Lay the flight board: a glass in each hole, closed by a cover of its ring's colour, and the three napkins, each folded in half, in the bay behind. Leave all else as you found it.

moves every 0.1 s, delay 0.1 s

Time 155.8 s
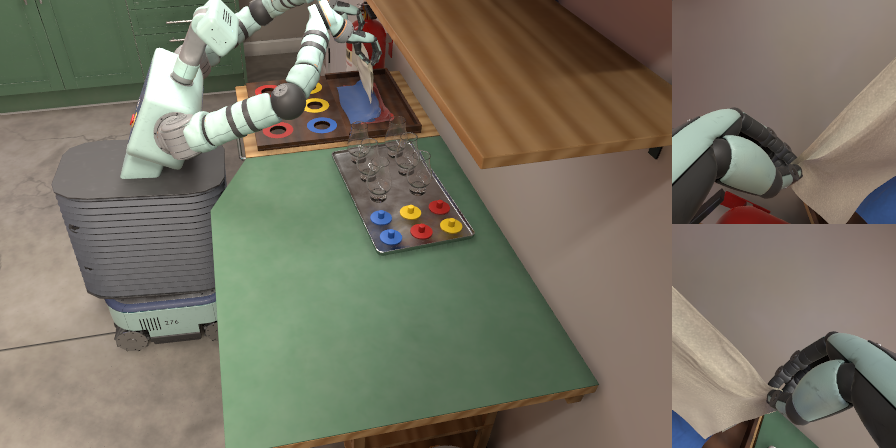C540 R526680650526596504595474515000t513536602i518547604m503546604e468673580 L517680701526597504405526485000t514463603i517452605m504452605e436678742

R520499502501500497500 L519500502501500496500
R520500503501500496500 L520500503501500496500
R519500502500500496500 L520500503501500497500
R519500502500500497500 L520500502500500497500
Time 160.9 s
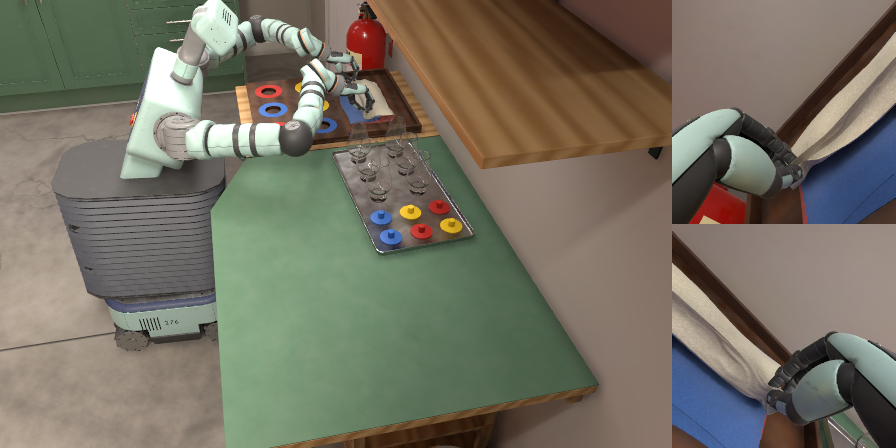C540 R521719649533594505593466515000t513536602i518547604m503546604e471694569 L512719700534594506407534485000t514463603i517452605m504452605e430697754

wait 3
R498498500t501508498i499493498m500499500 L498498499t500491496i500509497
R497498499t501507498i499494498 L497498499t499498499i501504499m500500499
R496498499t501503499i499496499m500501500 L497498499t499507501i501499500m500497500
Rt500496501i500501500m500503501 L497498499t498509502i501497501m500496501
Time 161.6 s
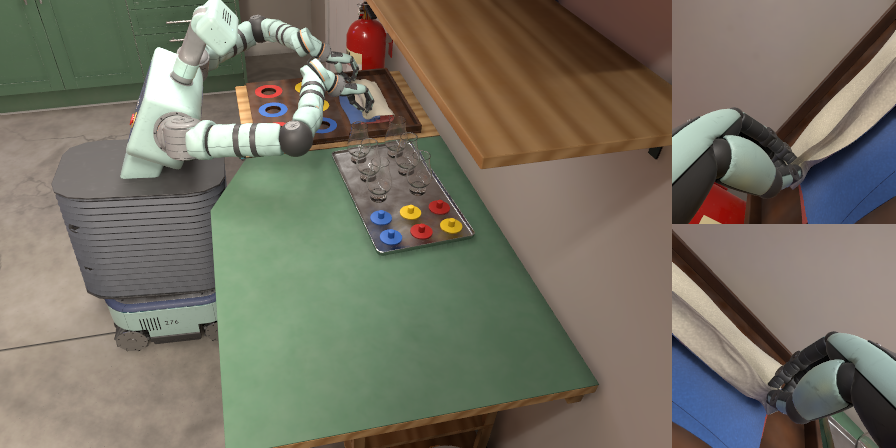C540 R521719649533594505593466515000t513536603i518547605m503546604e471694569 L512719700534594506407534485000t514464603i517452605m504452604e430697754

R497499499t500489502i500507501m500508501 L496499499t498513502i500492501m500494502
R496499499t500491502i500504501m500504501 L496499499t499507501i500496501m500497501
R496498499t500489501i500508500m500507500 L496498499t500507500i500494500m500495500
R496497499t500496500i500502500m500502500 L496497499t500501500i500499500m500499500
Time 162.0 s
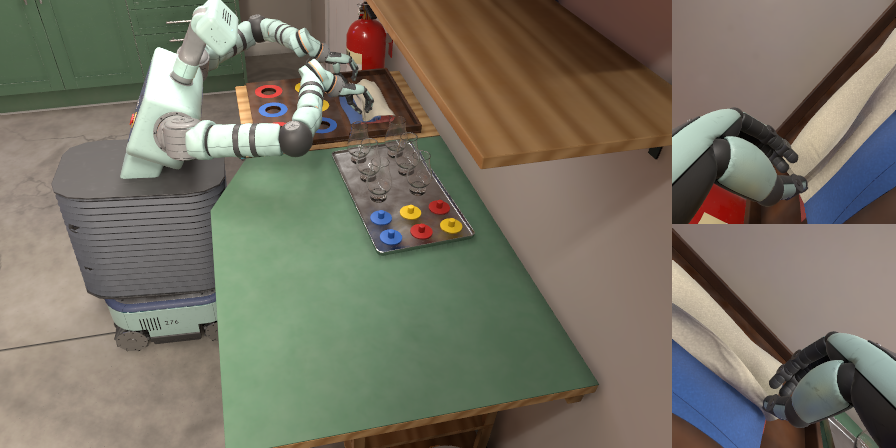C540 R520719649533594505593466515012t513528604i518552606m503552605e471694569 L510719700534594506407534486016t512475605i518446606m504447606e430696754

R496497499t500493500i500506500m500506500 L496497499t500505500i500495500m500495500
R495497499t500498500i500502500m500502500 L496497499t500501500i500498500m500498500
R495498499t500494500i500506500m500506500 L496497499t500505500i500495500m500494500
R496498498t500498500i500502500m500502500 L495497499t500501500i500499500m500498500
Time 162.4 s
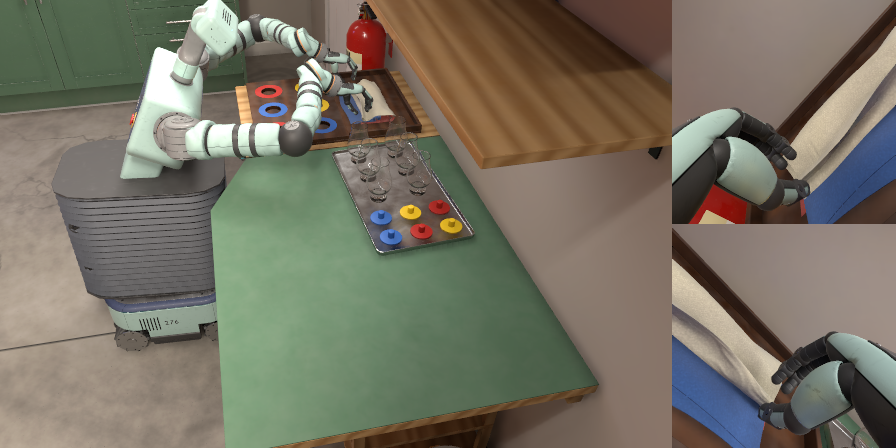C540 R518718648533594505593466515022t513522604i518557605m503557605e471694568 L509718700534594506407534485023t512478604i518443606m504443605e429696755

R496497498t500494500i500506500m500506500 L495497499t500506500i500495500m500495500
R495496499t500498500i500502500m500502500 L496496498t500502500i500499500m500499500
R494490499500500501500t500494500i500506500m500506500 L495490498499500502500t500506500i500494500m500494500
R493483498499500503500t500498500i500502500m500502500 L493483498499500504500t501501500i500499500m500499500
